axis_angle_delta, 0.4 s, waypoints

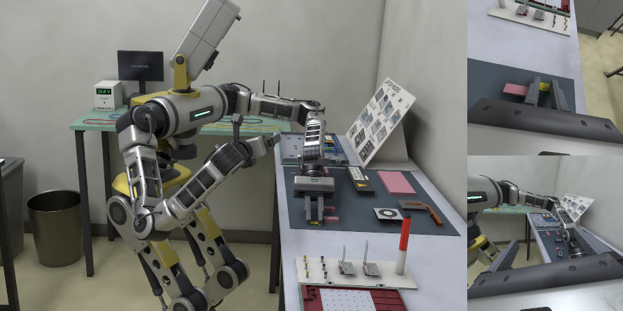R 367 -81 1008, -22 97 -8, 90 23 36, 110. L 538 -46 818, 41 -69 -60, -86 -51 0, 21. Base. Camera 1055 -1197 1415, -54 78 -32, 82 57 2

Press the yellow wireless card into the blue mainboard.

right position: 0.0 0.0 0.0
left position: 0.0 0.0 0.4; rotation: -0.15 0.99 0.04 0.1; gripper: 1.6
base: 0.0 0.0 0.0
